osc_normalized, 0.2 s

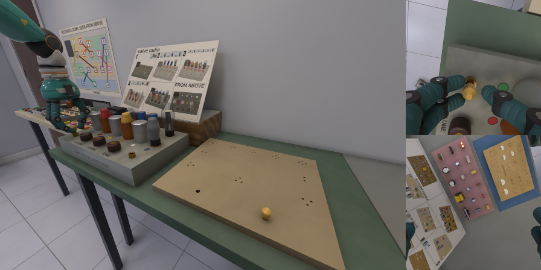R 297 -365 334, 0 1 -100, 0 100 1, 126, tips 0 -75 146, 12 74 147, -12 74 147. L 158 694 72, 1 1 -100, 87 48 1, 17, tips 0 18 146, 12 -17 147, -12 -17 147. Base. Head 49 23. Camera 168 70 236, 61 69 -39, 75 -66 0

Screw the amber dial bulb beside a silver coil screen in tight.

[0.000, 0.000, 0.000, 0.000, 0.000, 0.000, -1.00, 0.000, 0.000, 0.000, 0.000, 0.000, 0.000, 0.000, 0.000, 0.000, -0.009, 0.006, -0.001, -0.009, -0.011, 0.668, 0.73, 0.000, 0.000, 0.000, 0.000, 0.000, 0.000, 0.000, 0.000, 0.000, 0.000, 0.000, 0.000, 0.000, 0.000]
